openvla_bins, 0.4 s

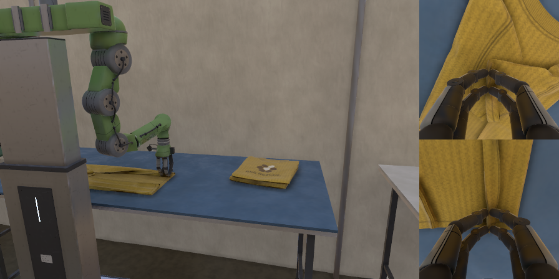R -219 166 1485, 2 97 25, 26 -24 93, 0, tips 18 -7 147, 18 8 147, -18 7 148, -18 -8 147. L -726 161 1509, 2 97 24, -27 -23 94, 0, tips 18 6 147, 18 -9 147, -18 -8 148, -18 6 146. Base. Camera 548, -2 -97 -24

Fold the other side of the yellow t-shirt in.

128 130 127 128 128 128 0 128 128 128 128 128 128 128 128 128 128 128 128 127 133 126 128 125 127 0 128 128 128 128 128 128 128 128 128 128 128 128 128 128 128
